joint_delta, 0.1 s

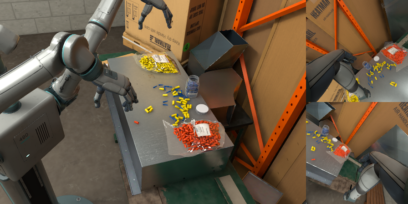R joints 152 12 79 76 -22 -89 54, 416 120 340, 0 0 -100, 78 63 0, 81, tips 15 -10 122, 18 103 119, 4 68 118, -13 72 121, -27 83 105. L joints 143 -11 -113 75 -156 123 94, 327 502 406, 0 0 -100, -78 -63 0, 93, tips 15 10 122, 21 -103 119, 4 -105 123, -13 -106 119, -28 -102 98. Torso joints 769. Camera 769 -343 873, -34 66 -67, 87 49 5

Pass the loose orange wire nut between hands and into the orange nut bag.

R500500500500500500500484t500500500i498500500m502469470r504460461l509450468
